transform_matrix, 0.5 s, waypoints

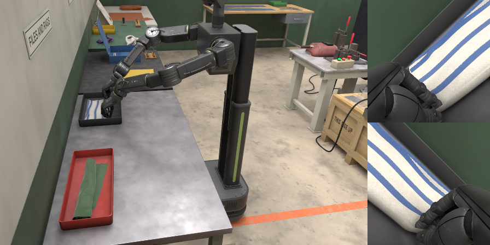R 669 -113 27, 0 0 -100, 100 0 0, 0, tips 13 33 105, 21 44 106, 5 45 105, -8 35 48, -18 35 43. L 667 109 27, 0 0 -100, -100 0 0, 1, tips 12 -31 106, 20 -43 106, 5 -46 105, -8 -35 48, -18 -34 43. Base. Camera 575 1629 822, -18 -85 -49, -98 20 3
right matrix: -0.005 1.000 -0.001 0.669 1.000 0.005 0.002 -0.113 0.002 -0.001 -1.000 0.027; gripper: 0.000; thumb: 0.013 0.033 0.105; index: 0.021 0.044 0.106; middle: 0.005 0.045 0.105; ring: -0.008 0.035 0.048; little: -0.018 0.035 0.043
left matrix: 0.003 -1.000 0.000 0.667 -1.000 -0.003 0.000 0.109 0.000 0.000 -1.000 0.027; gripper: 0.001; thumb: 0.012 -0.031 0.106; index: 0.020 -0.043 0.106; middle: 0.005 -0.046 0.105; ring: -0.008 -0.035 0.048; little: -0.018 -0.034 0.043
base: 0.000 0.000 0.000

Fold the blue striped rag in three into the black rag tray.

right matrix: -0.004 1.000 -0.001 0.664 1.000 0.004 0.002 -0.113 0.002 -0.001 -1.000 0.060; gripper: 0.048; thumb: 0.013 0.009 0.104; index: 0.020 0.070 0.105; middle: 0.005 0.070 0.105; ring: -0.008 0.034 0.054; little: -0.018 0.033 0.049
left matrix: 0.003 -1.000 0.001 0.663 -1.000 -0.003 0.000 0.110 0.000 -0.001 -1.000 0.060; gripper: 0.049; thumb: 0.012 -0.009 0.104; index: 0.019 -0.070 0.105; middle: 0.005 -0.070 0.105; ring: -0.008 -0.034 0.054; little: -0.018 -0.033 0.050
